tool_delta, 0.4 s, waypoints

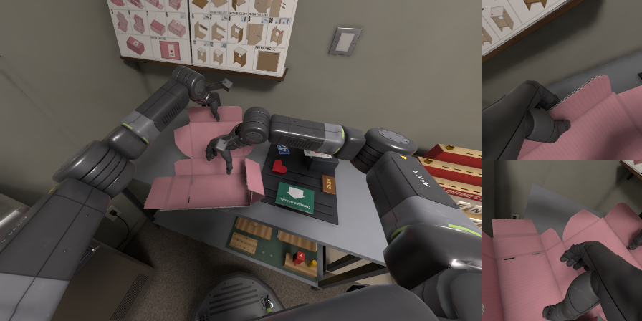R -73 421 376, -12 99 -10, -75 -3 66, 80, tips 15 -1 124, 21 94 125, 4 94 125, -12 95 121, -28 96 106. L -91 361 581, 15 99 8, -7 9 -99, 0, tips 16 -41 124, 21 -53 125, 4 -52 125, -13 -50 122, -27 -49 108. Base. Head -12 44. Camera 1381, 1 73 68, 100 -1 0

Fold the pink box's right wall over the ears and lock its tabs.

R500518580503487489499t500501500i500500500m500499500r500500500l500501500 L500500500500500500500t504464479i498519490m500510495r501505498l500500500 B500500500
